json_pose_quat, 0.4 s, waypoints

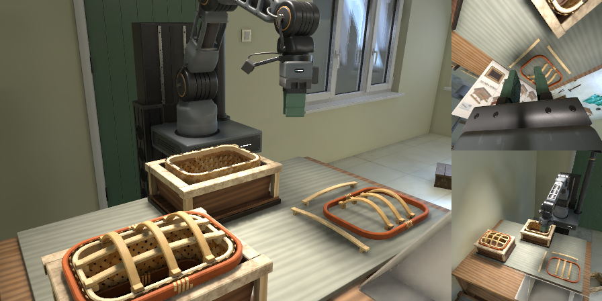R 564 -40 281, 7 -4 -100, -83 56 -8, 28. Base. Camera 1131 -598 455, -79 53 -32, 56 83 0
{"arm": {"position": [0.564, -0.040, 0.281], "rotation": [0.022, -0.469, 0.882, -0.032], "gripper": 0.028}, "base": [0.000, 0.000, 0.000]}

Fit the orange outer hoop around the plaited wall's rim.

{"arm": {"position": [0.619, 0.007, 0.261], "rotation": [0.017, -0.333, 0.943, -0.022]}, "base": [0.000, 0.000, 0.001]}
